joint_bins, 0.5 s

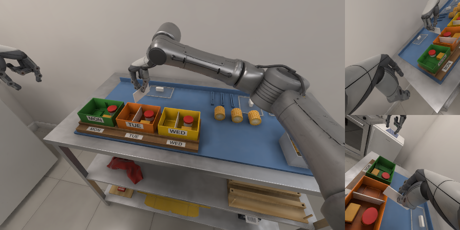R joints 83 27 -59 91 77 -65 15, 671 130 152, 1 4 -100, 44 90 4, 0, tips 17 44 134, 25 58 136, 7 58 135, -11 47 60. L joints 78 100 -66 100 114 -60 -12, 601 505 223, 0 0 -100, -86 51 0, 28, tips 14 -20 134, 16 -82 135, 7 -47 80, -11 -44 71. Torso joints 631. Base. Head 0 42. Camera 139 3 486, 74 0 -67, 0 -100 0

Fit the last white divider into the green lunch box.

151 81 118 94 107 129 163 0 128 129 128 128 128 128 128 128 128 128 128 128 127 128 128 129 127 129 128 69 128 128 128 128 128 128 128 128 128 128 128 128 130 128 128 128 128 128
